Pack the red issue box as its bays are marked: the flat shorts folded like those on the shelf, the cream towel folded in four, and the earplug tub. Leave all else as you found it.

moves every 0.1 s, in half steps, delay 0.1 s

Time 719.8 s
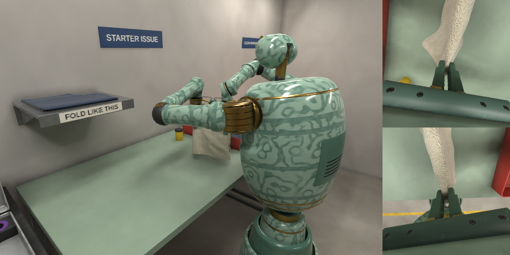C519 R543594510500600500548500588010e591518560 L503594531500600500452500412008e470557470

R510472525502476501500 L495472492500476500500
R512474532500474500500 L495474496500474500500
R510476536500474500500 L497476497500472500500
R510478542501474498500 L497478501500472500500
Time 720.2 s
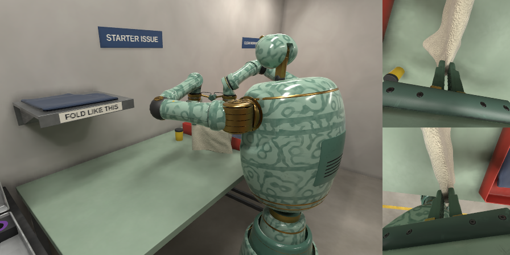C519 R545589516499600500533501595010e596517563 L502589530500600501467501406008e469552469

R511480545503472499500 L499478502500472500500
R510482548502472501500 L500480504498470499500
R509482550500472500500 L502480505499468502500
R508482554501470498500 L504482508499470502500
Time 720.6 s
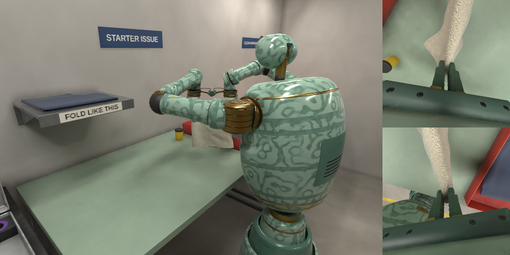C519 R547584527500600499510501599010e605520569 L502584531500600500490500400007e470545469

R507484556503470499500 L505484508500470500500
R504486557502470501500 L505486508500468500500e507486509
R504488557502470501500e527528521 L507486511500468500500
R504488557500472500500e525524518 L508488512500470500500
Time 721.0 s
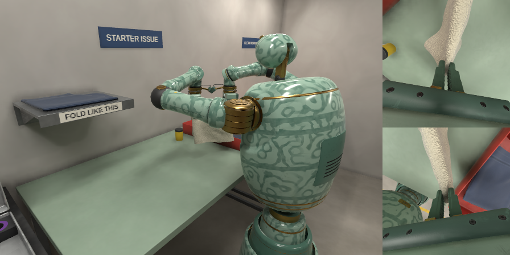C519 R548581537500600500490500599010e610523573 L503582533500600500510500400007e471542470

R504490557501472498500e522522515 L510490512500470500500
R503490556503472499500e519518511 L511490510502470501500
R501492556502472501500 L513490511500470500500
R499492553502472501500 L513490511500472500500
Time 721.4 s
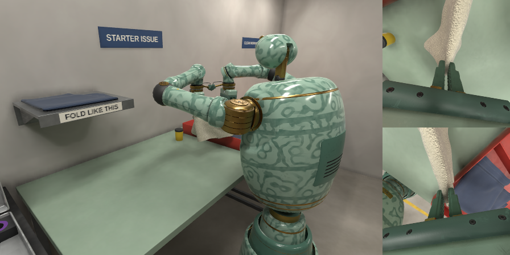C519 R548579550500600499469501595010e615528576 L505580536500600500531500405007e473539473

R498494551502474501500 L513494511499472502500
R495496547503476499500 L511494510499472502500
R497494544503476499500 L514494509500474500500
R496496539502476501500 L512496507502476501500
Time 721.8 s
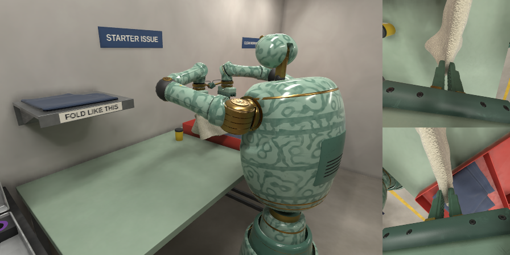C519 R548578560500600500451500587010e617532578 L508578538500600500549500413007e475534475

R496496535500478500500 L513496505502478501500
R495498530500480500500 L512496502500480500500
R495498526502482501500 L510498502500480500500
R495498519502484501500 L509500499499482502500
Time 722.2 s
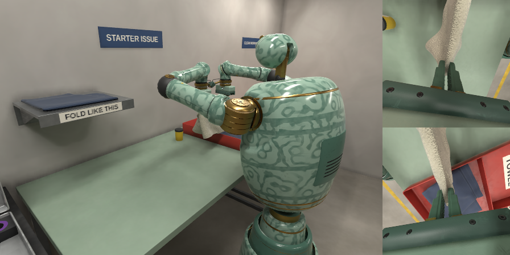C519 R546578568500600499436501577009e617535578 L512578540500600500563500423007e477532477

R495498513503486499500 L508498496499486502500
R497500508 L504498495500492500500
L501500496500496500500
L499500497
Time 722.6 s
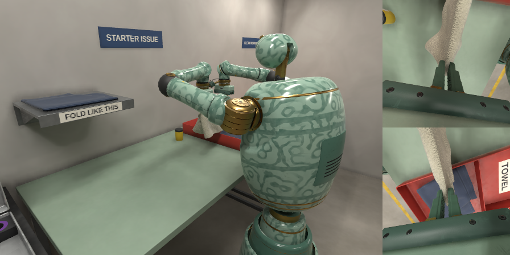C519 R545578570500600500431500573009e616536578 L513578539500600500568500427007e478530477

R503498499
hold
hold
hold
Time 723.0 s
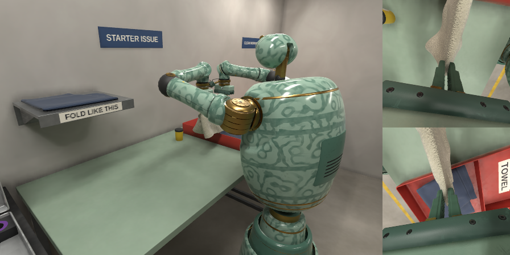C519 R546578570500600500431500573009e616536578 L513578539500600500568500427007e478530477

hold
hold
hold
hold
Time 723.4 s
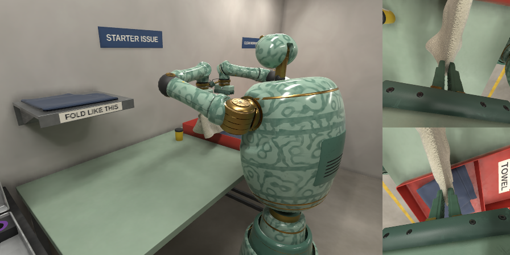C519 R546578570500600500431500573009e616536578 L513578539500600500568500427007e478530477

hold
hold
hold
B501498500
B503492501
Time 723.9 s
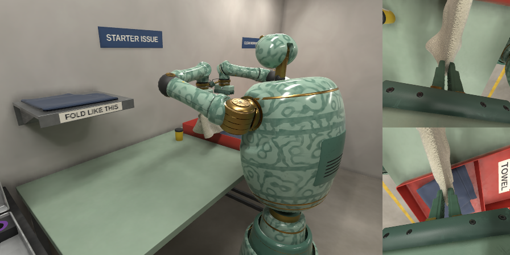C519 R546578570500600500432500573009e616536578 L513578539500600500568500427007e478530477

B506481504
B510470507
B514460509
B517452511
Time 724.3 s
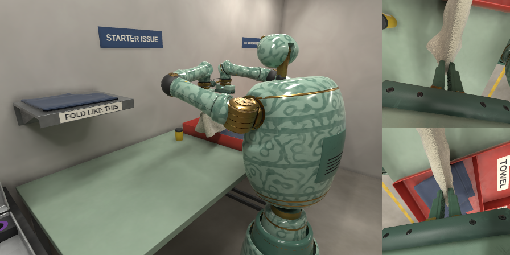C519 R548578576500600500431500572009e619536585 L516577545500600501569500428007e482530482

B520446513
B522441514
B521440513
B521440513
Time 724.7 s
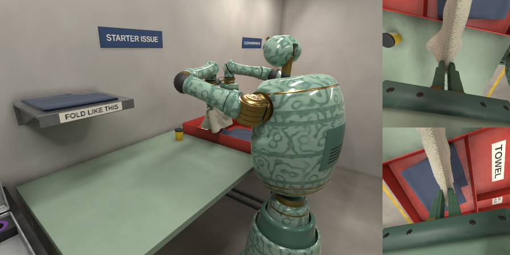C519 R558578597500600500428500569009e630536612 L527578565500600500572500431007e497530503

B520444513
B518449512
B515457509
B512466507
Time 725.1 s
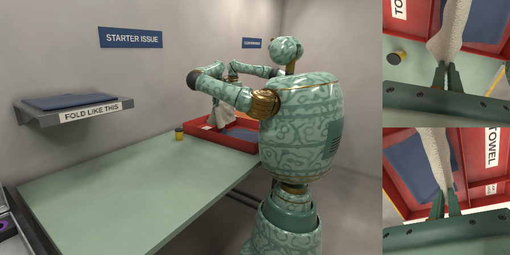C519 R566578614500600500426500567009e635536628 L535578581500600500574500433007e506530515

B508477505
B505488503
hold
hold
